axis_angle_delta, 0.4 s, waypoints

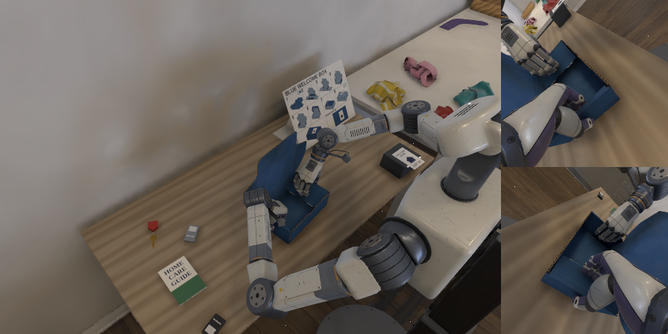R 509 -94 65, 1 -8 -100, -12 99 -8, 49, tips 15 12 125, 21 75 125, 4 77 125, -12 75 122, -27 77 109. L 488 122 37, 2 12 -99, 3 99 12, 3, tips 18 -32 124, 25 -51 125, 4 -50 123, -12 -48 121, -28 -51 109. Base. Camera -38 720 1169, 52 -47 -72, -66 -75 1

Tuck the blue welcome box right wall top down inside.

right position: 0.2 -0.7 -1.8; rotation: -0.99 0.10 -0.09 0.2; gripper: 3.8; thumb: 0.0 0.8 -0.1; index: 0.0 -0.5 -0.1; middle: 0.0 -0.2 0.0; ring: 0.0 -0.5 0.0; little: 0.0 -0.5 0.0
left position: -0.3 0.2 -1.1; rotation: 0.22 0.91 -0.35 1.5; gripper: 0.0; thumb: 0.1 -3.2 -1.4; index: -0.5 1.5 -0.7; middle: 0.0 0.4 -0.2; ring: 0.0 0.0 0.0; little: 0.0 0.0 0.0
base: 0.0 0.1 0.0
